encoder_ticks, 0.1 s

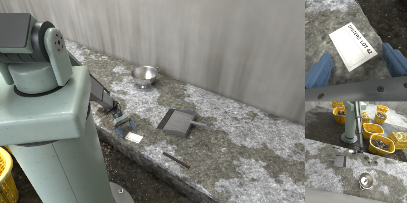R joints 12 41 234 241 -35 -88 -26, 521 -224 21, -71 -43 -56, -52 86 -1, 94. Camera -584 -273 1119, 79 -9 -61, -13 -99 -2
2182,2513,234,241,1654,1043,1756,94

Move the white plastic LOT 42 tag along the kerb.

2185,2511,235,242,1652,1046,1755,94
